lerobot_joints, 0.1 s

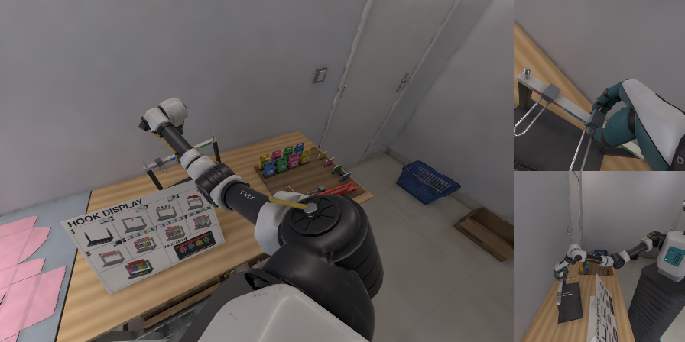R joints 56 13 56 4 -77 7, 678 -370 260, -1 2 -100, 97 -25 -2, 22, tips 15 29 124, 23 66 125, 6 66 125, -10 43 56, -22 41 51. Torso joints 449. Base. Head -56 46. Camera 39 -70 732, 39 -57 -72, -82 -57 0
{"j1.pos": 56.2, "j2.pos": 12.8, "j3.pos": 56.1, "j4.pos": 4.1, "j5.pos": -76.6, "j6.pos": 6.6, "grip.pos": 22, "thumb_x.pos": 14.9, "thumb_y.pos": 29.1, "thumb_z.pos": 123.7, "index_x.pos": 23.3, "index_y.pos": 65.6, "index_z.pos": 125.3, "middle_x.pos": 5.7, "middle_y.pos": 65.7, "middle_z.pos": 124.9, "ring_x.pos": -10.0, "ring_y.pos": 43.0, "ring_z.pos": 56.0, "little_x.pos": -21.7, "little_y.pos": 41.4, "little_z.pos": 50.9, "t1.pos": 448.6, "forward.pos": 0.0, "left.pos": 0.0, "turn_left.pos": 0.0, "pan.pos": -55.6, "tilt.pos": 46.0}

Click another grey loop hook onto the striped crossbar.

{"j1.pos": 58.5, "j2.pos": 10.2, "j3.pos": 48.7, "j4.pos": -0.3, "j5.pos": -70.4, "j6.pos": 9.2, "grip.pos": 7, "thumb_x.pos": 16.9, "thumb_y.pos": 49.1, "thumb_z.pos": 116.8, "index_x.pos": 22.0, "index_y.pos": 54.3, "index_z.pos": 122.1, "middle_x.pos": 5.5, "middle_y.pos": 55.8, "middle_z.pos": 121.0, "ring_x.pos": -10.1, "ring_y.pos": 43.3, "ring_z.pos": 55.8, "little_x.pos": -21.2, "little_y.pos": 40.9, "little_z.pos": 51.4, "t1.pos": 448.5, "forward.pos": 0.1, "left.pos": 0.2, "turn_left.pos": 0.0, "pan.pos": -55.5, "tilt.pos": 45.9}
